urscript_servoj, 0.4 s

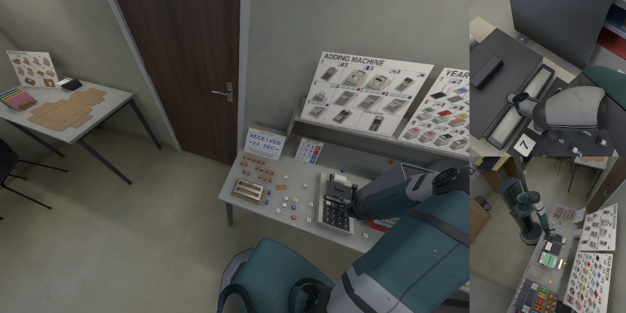R joints 7 43 123 -7 71, 524 -19 60, 16 55 -82, 36 -80 -47, 0, tips 64 45 113, 20 43 119, 6 38 105. Torso joints 708. Base. Camera -4 218 851, 46 36 -81, 62 -79 0
servoj([0.1209, 0.7523, 2.1507, -0.1176, 1.2337])
rq_move(255)
set_thumb([0.064, 0.045, 0.113])
set_index([0.020, 0.043, 0.119])
set_middle([0.006, 0.038, 0.105])
set_torso([0.708])
set_base([0.000, 0.000, 0.0000])

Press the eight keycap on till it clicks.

servoj([0.0113, 0.6431, 2.1749, 0.1138, 1.3735])
set_thumb([0.064, 0.044, 0.114])
set_index([0.023, 0.058, 0.125])
set_base([0.000, 0.000, -0.0004])
